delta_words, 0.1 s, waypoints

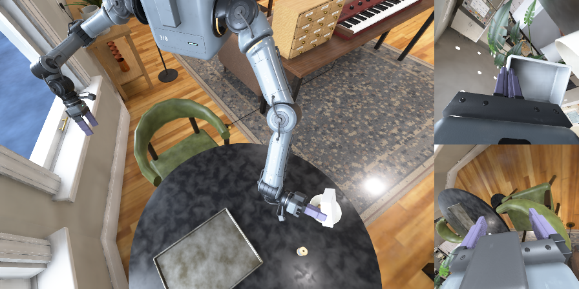R -657 692 574, 18 91 -38, -32 42 85, 94. L 327 803 177, 82 -17 -54, 53 57 63, 4. Base. Camera 970, -7 84 54, 100 9 0

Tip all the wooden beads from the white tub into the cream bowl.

R right 1 up 1 cw 1 tipright 1 L right 1 up 1 tipaway 0 close 4 B500499500
